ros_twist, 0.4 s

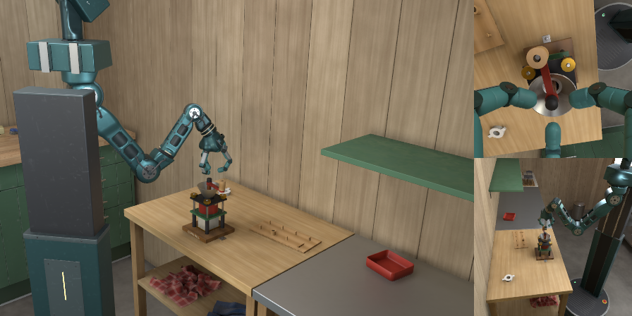R 297 -383 1111, 0 0 -100, -13 99 0, 40, tips 0 -28 136, 24 14 136, -24 14 136. Base. Camera -1406 -672 1766, 94 11 -33, 12 -99 2

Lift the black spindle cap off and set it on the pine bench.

twist: {linear: {x: 0.046, y: 0.033, z: -0.074}, angular: {x: 0.00, y: 0.00, z: -0.06}}
gripper: {position: 0.039}
thumb: {thumb_x: 0.000, thumb_y: 0.000, thumb_z: 0.000}
index: {index_x: 0.000, index_y: 0.000, index_z: 0.000}
middle: {middle_x: 0.000, middle_y: 0.000, middle_z: 0.000}
cmd_vel: {linear: {x: 0.000, y: 0.000}, angular: {z: 0.000}}
